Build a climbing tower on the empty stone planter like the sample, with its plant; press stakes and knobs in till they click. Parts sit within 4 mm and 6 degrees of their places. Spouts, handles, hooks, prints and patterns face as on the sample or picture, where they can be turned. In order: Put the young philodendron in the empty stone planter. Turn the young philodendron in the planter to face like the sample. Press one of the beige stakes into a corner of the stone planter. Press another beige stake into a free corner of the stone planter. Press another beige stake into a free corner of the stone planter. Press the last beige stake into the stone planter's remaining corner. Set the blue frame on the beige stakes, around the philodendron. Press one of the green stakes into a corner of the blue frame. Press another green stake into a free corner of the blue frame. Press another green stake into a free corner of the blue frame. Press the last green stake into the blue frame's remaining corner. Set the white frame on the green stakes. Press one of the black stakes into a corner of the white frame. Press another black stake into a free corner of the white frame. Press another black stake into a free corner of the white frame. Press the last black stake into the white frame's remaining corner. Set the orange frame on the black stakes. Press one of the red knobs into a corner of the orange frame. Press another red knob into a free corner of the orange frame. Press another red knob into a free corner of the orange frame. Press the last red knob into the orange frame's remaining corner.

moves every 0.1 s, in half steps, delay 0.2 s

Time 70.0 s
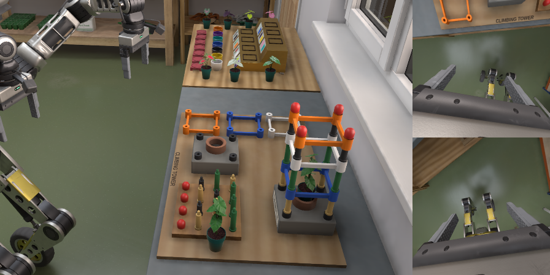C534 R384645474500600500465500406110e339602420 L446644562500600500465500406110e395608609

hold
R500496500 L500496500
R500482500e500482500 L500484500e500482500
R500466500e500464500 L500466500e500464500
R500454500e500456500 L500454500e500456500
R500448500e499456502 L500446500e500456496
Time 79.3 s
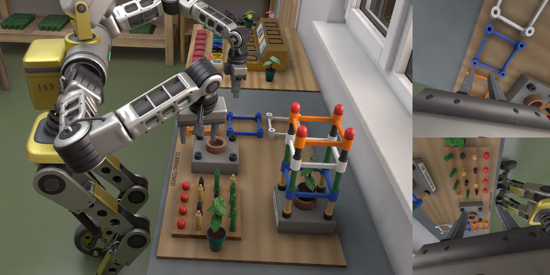C534 R498647466495594534401500486064e439621422 L530680591500600500515500401030e471606629

R516528432521530499500
R518530433521530497500e474536498
R519532431521528497500e478538500
R519534431522528496500e482530500
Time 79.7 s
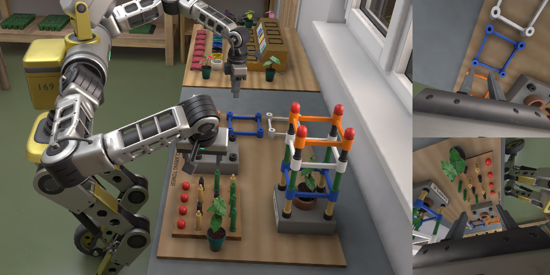C534 R501653451505587549400500510064e432629420 L530680591500600500515500401030e471606629

R519538431523526494500e480514499
R518548433523524494500
R518558437520522492500
R512574459513514493500
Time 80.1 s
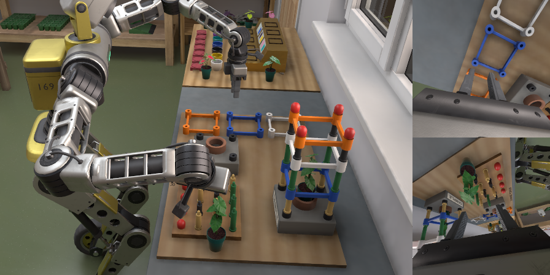C534 R505661436519577561405500530064e427635420 L530680591500600500515500401030e471606629

R505584482506506496500e496492498
R502580496e499476497
R500570500e507480499
R500556500e512488499
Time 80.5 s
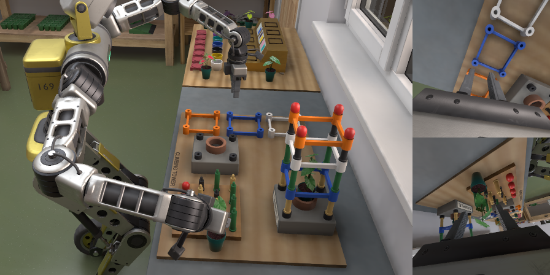C534 R507677428527570566408500538064e426635420 L530680591500600500515500401030e471606629

R500540500e512490499
R500522500
R502506501
hold
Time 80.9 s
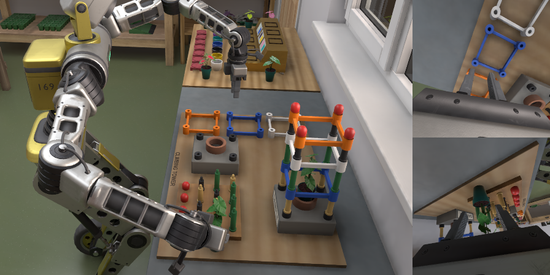C534 R507688428527570566408500538064e428632420 L530680591500600500515500401030e471606629

hold
R502510510
R505520521
R508526524
R508528524
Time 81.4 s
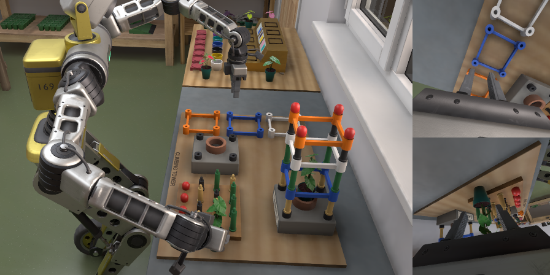C534 R507689429527571566408500538064e428632420 L530680591500600500515500401030e471606629

R507526522
R506524519499502502500
R506520514
R505516512
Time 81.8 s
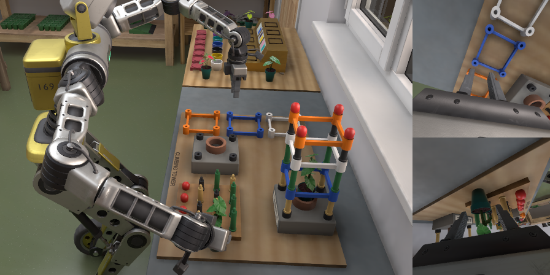C534 R509695434527571565408500538064e430631420 L530680591500600500515500401030e471606629

R504510506
hold
R500500500
R500500500500500500497
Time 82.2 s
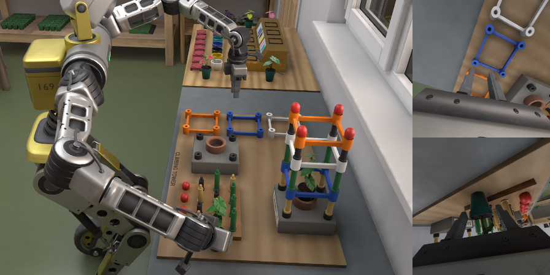C534 R510699437527571565408499539064e432630420 L530680591500600500515500401030e471606629

hold
R500500500500500500497
hold
R500500500500500500497
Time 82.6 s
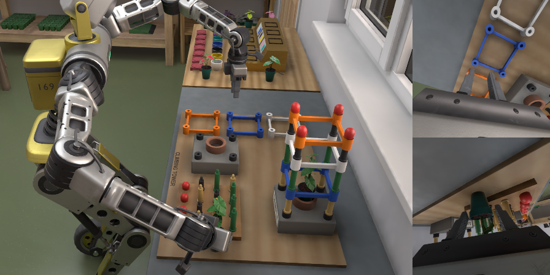C534 R510699437527571565408499539061e432630420 L530680591500600500515500401030e471606629

hold
R500500500500500500497
hold
R500500500500500500497
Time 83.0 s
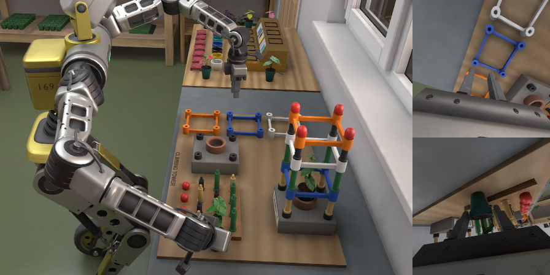C534 R510699437527571565408499539055e432630420 L530680591500600500515500401030e471606629

hold
R500500500500500500497
hold
R500496500
R500480500
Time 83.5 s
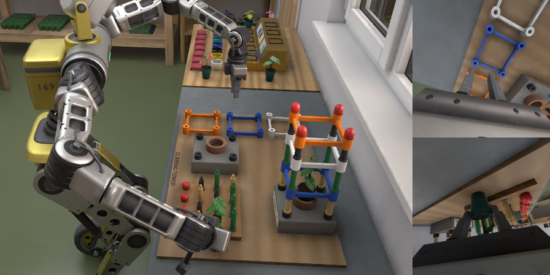C534 R510699437527571565408499539048e432630420 L530680591500600500515500401030e471606629

R501462503500498500500e484498496
R501444507500496500500e484496496
R500432513500494500500e482496495
R498420530500486500500
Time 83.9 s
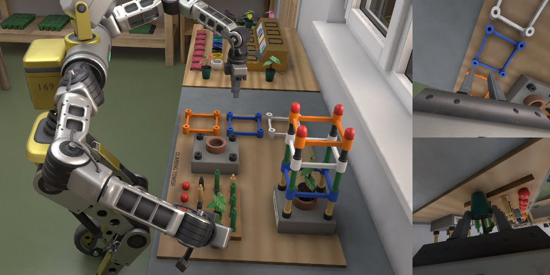C534 R510695437527571565408500538048e431630420 L530680591500600500515500401030e471606629

R497416550500476500500
R497426568500468500500
R494442578502464501500
R491460580502464501500
